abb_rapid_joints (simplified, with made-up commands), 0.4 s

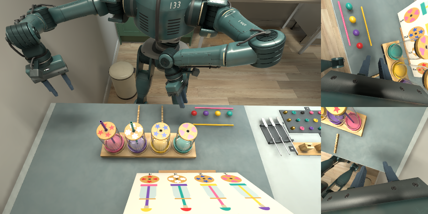R joints 77 58 -60 101 87 -99 -5, 482 -288 234, 12 13 -98, 71 -70 0, 48. L joints 105 28 -115 129 -104 97 0, 363 172 142, 29 43 -85, 95 -24 20, 24. Torso joints 415. Base. Camera 770 156 726, -52 -11 -84, -24 97 2
T_ROB_R: MoveAbsJ [76.9,57.9,-60.0,100.5,87.4,-99.5,-4.8], v10, fine, tool0;
T_ROB_R: g_MoveTo 48.0;
T_ROB_L: MoveAbsJ [104.6,28.2,-115.3,129.5,-104.3,96.7,-0.4], v10, fine, tool0;
T_ROB_L: g_MoveTo 24.2;
Set_torso [415.3];
Set_base [0.0,0.0,0.0];

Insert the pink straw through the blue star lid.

T_ROB_L: MoveAbsJ [100.4,43.7,-118.0,134.6,-104.3,90.7,3.8], v200, fine, tool0;
